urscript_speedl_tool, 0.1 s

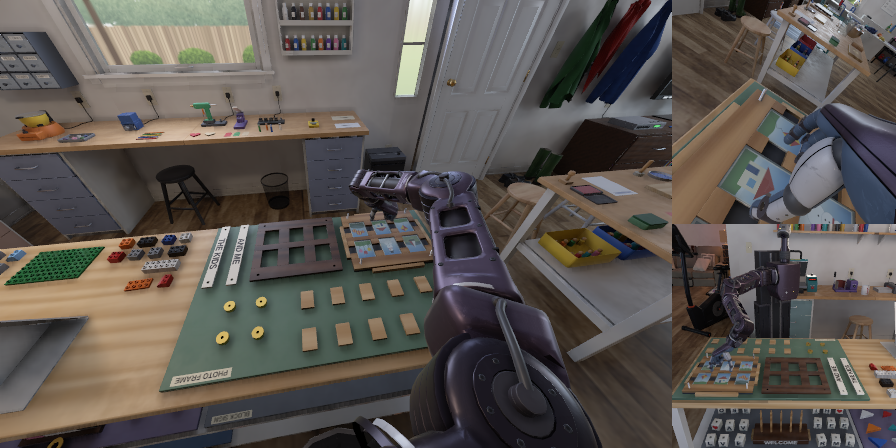R 163 492 603, -3 98 21, 99 0 14, 44, tips 13 1 105, 12 78 105, 5 37 62, -8 33 55, -18 33 50. Base. Camera 565, 0 65 76, 100 0 0

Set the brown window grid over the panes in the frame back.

speedl(in_tool([0.000, 0.000, 0.000, 0.00, 0.00, 0.00]), a=5)
rq_move(117)
set_thumb([0.000, 0.000, 0.000])
set_index([0.000, 0.000, 0.000])
set_middle([0.000, 0.000, 0.000])
set_ring([0.000, 0.000, 0.000])
set_little([0.000, 0.000, 0.000])
set_base([0.000, 0.000, 0.00])
